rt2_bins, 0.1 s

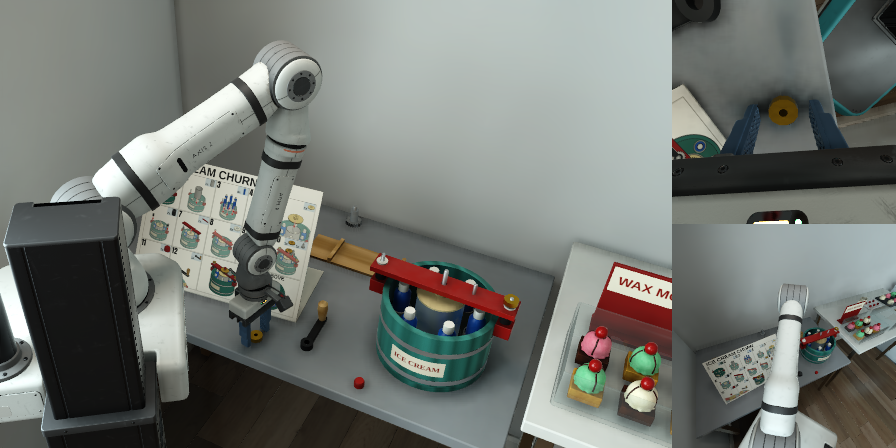R 166 -272 761, 0 0 -100, -66 75 0, 50. Base. Camera -898 -158 1852, 78 -20 -59, -21 -98 6

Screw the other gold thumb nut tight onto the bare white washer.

0 128 128 128 128 128 128 139 128 128 128
